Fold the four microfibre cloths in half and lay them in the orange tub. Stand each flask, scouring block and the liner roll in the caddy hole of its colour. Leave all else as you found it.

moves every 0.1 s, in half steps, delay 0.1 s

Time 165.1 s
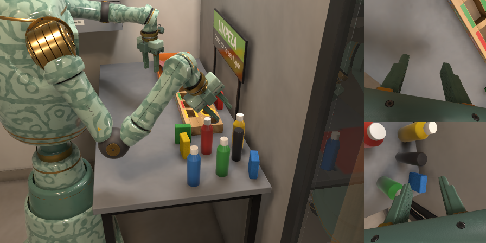C532 R535644481561576521572435525041e453655459 L474655591500600500572500430049e424608642

B502501424
B502501422
B502502421
B503502423
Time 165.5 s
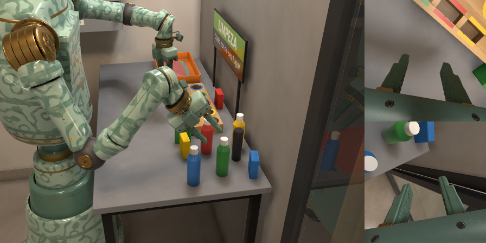C532 R523644449564576506576435508041e438655446 L489655569500600500554500416049e452608630

B503502425
B502501428
B502501433
B502501438
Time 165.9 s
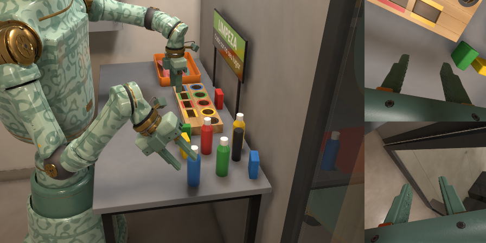C532 R504644420564576491576435490041e421655437 L499655545500600500533500405049e477608613

B501501447
B501501454
B501501463
B501501473
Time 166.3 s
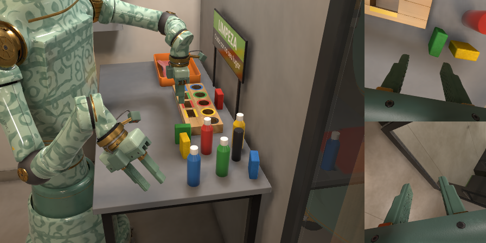C532 R488644403562576481573435478041e407655433 L502655528500600500518500402049e492608597

B501500483
B500500492
hold
hold
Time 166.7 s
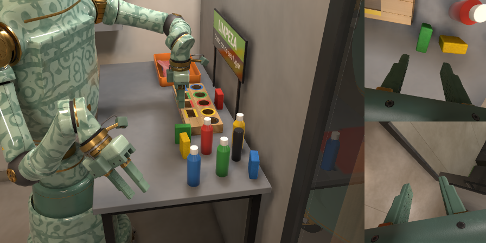C532 R479644396560576477571435473041e402655432 L502655519500600500510500401049e496608591

hold
hold
hold
hold
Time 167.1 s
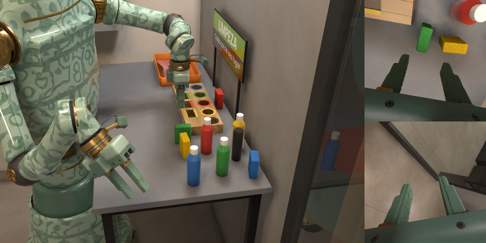C532 R479644396560576477571435473041e402655432 L502655519500600500510500401049e496608591

L501506502
L504516503500500500497
L504526503500502500500
L506534504500502500497
